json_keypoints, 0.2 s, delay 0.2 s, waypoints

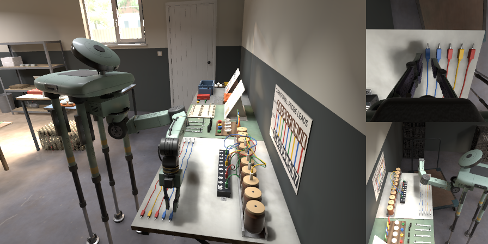R 738 -242 874, 6 -14 -99, -94 -35 0, 20. Base. Camera 1137 -781 1501, -49 79 -38, 86 51 -3
{"arm": {"points": [731.2, -224.9, 992.8, 756.8, -235.3, 874.3, 719.3, -249.3, 874.2]}, "base": [0.0, 0.0, 0.000]}

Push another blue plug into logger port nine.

{"arm": {"points": [730.9, -224.5, 960.7, 756.9, -235.3, 842.3, 719.3, -249.3, 842.2]}, "base": [-0.7, -0.2, 0.000]}
